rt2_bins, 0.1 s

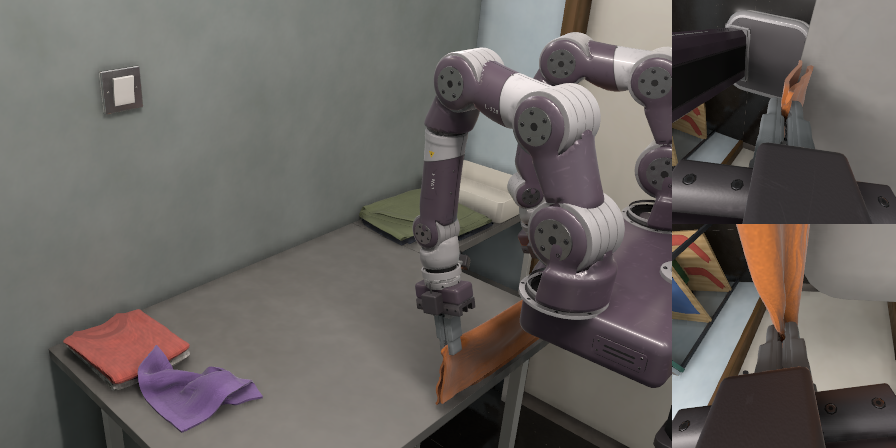R 245 -225 923, -30 -33 -89, 95 -2 -31, 5. L 262 158 920, -26 2 -96, 96 -2 -26, 7. Base. Camera -297 1094 1667, 61 -67 -43, -73 -68 2

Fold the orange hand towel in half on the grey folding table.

0 124 127 127 128 128 128 255 124 128 128 128 128 128 233 128 128 128
